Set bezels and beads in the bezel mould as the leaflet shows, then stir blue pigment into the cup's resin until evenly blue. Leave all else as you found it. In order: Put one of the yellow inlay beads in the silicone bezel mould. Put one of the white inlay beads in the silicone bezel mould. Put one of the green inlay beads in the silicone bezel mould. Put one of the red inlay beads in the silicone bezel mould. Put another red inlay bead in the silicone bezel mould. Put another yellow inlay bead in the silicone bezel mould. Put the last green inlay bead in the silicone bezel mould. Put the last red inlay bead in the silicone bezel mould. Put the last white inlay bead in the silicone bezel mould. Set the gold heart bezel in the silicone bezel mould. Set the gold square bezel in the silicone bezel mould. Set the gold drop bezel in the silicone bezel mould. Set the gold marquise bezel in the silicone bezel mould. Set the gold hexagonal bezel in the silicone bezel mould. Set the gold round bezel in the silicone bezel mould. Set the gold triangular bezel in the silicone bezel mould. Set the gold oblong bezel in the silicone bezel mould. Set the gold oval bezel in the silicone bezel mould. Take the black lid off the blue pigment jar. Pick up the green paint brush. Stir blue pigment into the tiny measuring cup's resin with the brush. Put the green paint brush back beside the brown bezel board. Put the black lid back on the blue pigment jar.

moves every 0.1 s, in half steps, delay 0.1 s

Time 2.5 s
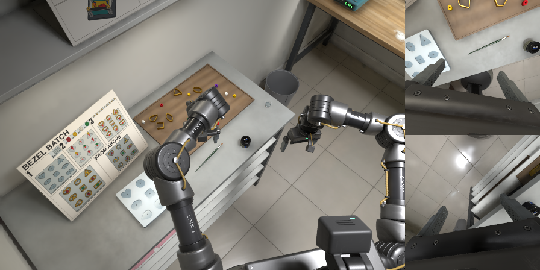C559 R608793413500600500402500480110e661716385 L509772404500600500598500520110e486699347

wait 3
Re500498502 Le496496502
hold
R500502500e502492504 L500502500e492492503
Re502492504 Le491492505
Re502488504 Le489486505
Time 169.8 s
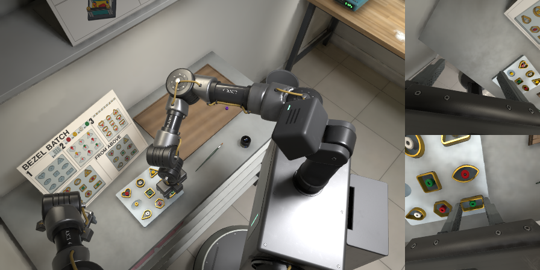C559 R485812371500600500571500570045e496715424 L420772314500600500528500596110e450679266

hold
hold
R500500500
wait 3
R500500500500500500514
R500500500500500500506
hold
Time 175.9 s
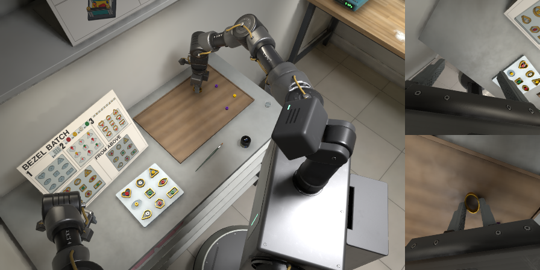C559 R509810500500600500525500597028e553701477 L420772315500600500528500596110e450679266

R466446422500484500500
R457474395498478500500
R447494377498474500500
R448500373498474500500
R448502375500474500500e440498479
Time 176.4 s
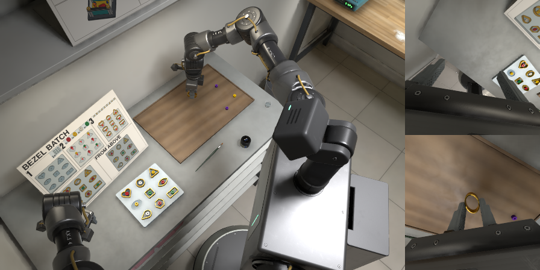C559 R500801478500600500509500600028e549697476 L420772314500600500528500596110e450679266

R450500374500474500500e432500474
R450498376500474500500e425498467
R450498376498474500500
R448500375498474500500
R448502375500474500500
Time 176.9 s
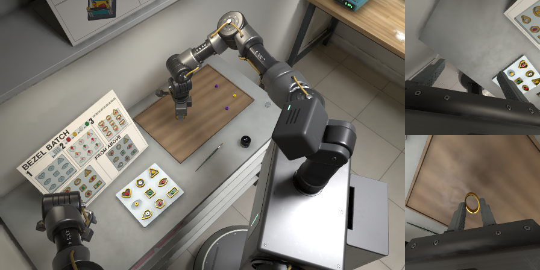C559 R488801448500600500487500599028e531697468 L420771314500600500528500596110e450679266

R448500375500474500500
R449498378500474500500
R449498378500474500500e416504426
R450500376500476500500e417500418
R450500376500476500500
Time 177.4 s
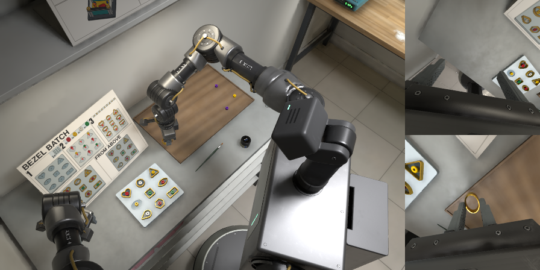C559 R475802418500600500466500594028e510699451 L420772314500600500528500596110e450679266

R450500376500474500500
R449498378500474500500
R449498378500474502500
R450498376498474502500
R449500378500474500500
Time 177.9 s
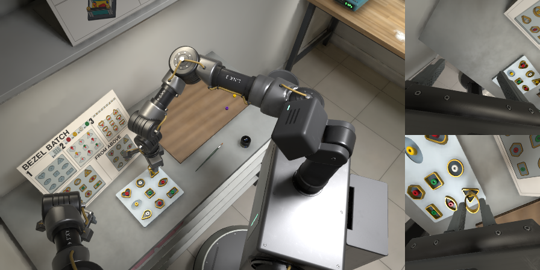C559 R463802387500600500447500585028e494701426 L420772314500600500528500596110e450679266

R448502375500474500500
R451506380500476502500
R462526407500480502500
R475544439500486502500
R487538472
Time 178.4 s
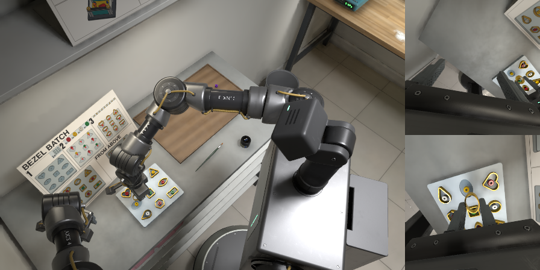C559 R452805361500600500431500573028e487706399 L420772314500600500528500596110e450679266

R495516491
hold
R502500500
hold
R502502500500498498500
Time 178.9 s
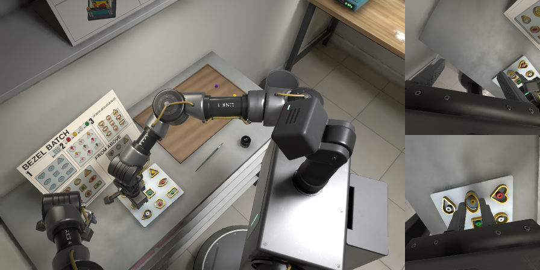C559 R451808358499600500430500572028e487707397 L420772315500600500528500596110e450679266

R502508502500492498500
R504512504500492500500
R502514502
R502514500
R500512498
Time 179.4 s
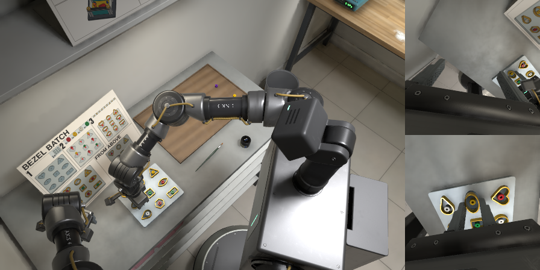C559 R452811359500600500427500569028e487709397 L420772314500600500528500596110e450679266

R500510500
hold
hold
hold
R500502500500500500515
R500502500500500500507
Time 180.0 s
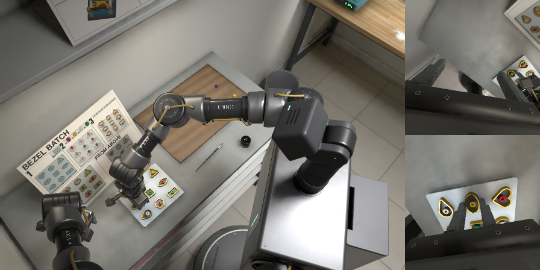C559 R452812359500600500427500569028e487710397 L420772314500600500528500596110e450679266

hold
hold
hold
hold
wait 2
R502488500
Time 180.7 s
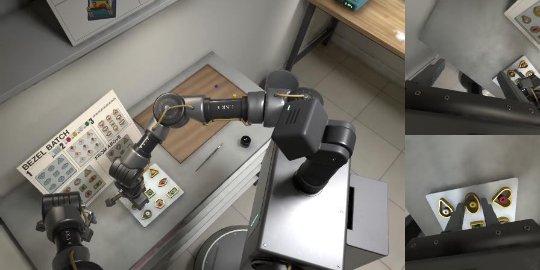C559 R452812359500600500427500569035e487710397 L420772314500600500528500596110e450679266

R504472500498498500500 L502502500500506500460
R512444501485496508500 L516512502500532500500
R524424501466494520539e525452640 L532524504500562500500
R542426503444492536500 L542532505500584500500
R558440502428488546500 L545532507500590500500
